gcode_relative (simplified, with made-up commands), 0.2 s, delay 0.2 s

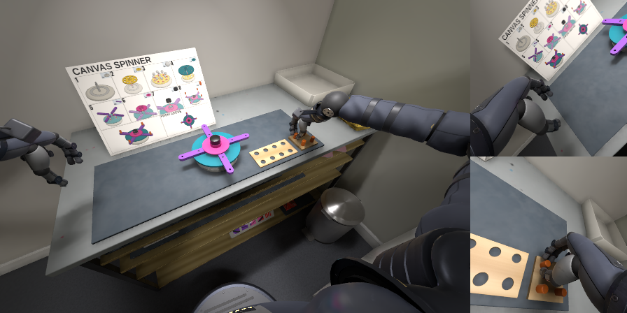R 569 -437 889, 0 0 -100, 100 -8 0, 15, tips 15 31 124, 24 62 125, 6 61 125, -10 40 66, -22 39 59. L 489 261 1035, 0 0 -100, -99 12 0, 49, tips 15 -15 125, 24 -79 125, 7 -79 126, -10 -41 66, -21 -39 59. Base. Camera 125 -25 1356, 64 -22 -74, -32 -95 0

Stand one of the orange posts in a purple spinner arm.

T1 G91 G1 X0.0 Y0.0 Z0.0 A0.0 B0.0 C0.0 S5.8
T1 M100 (index) 0.0 -2.4 0.1
T1 M100 (middle) 0.0 -0.3 0.2
T2 G91 G1 X0.0 Y0.0 Z0.0 A0.0 B0.0 C0.0 S49.4
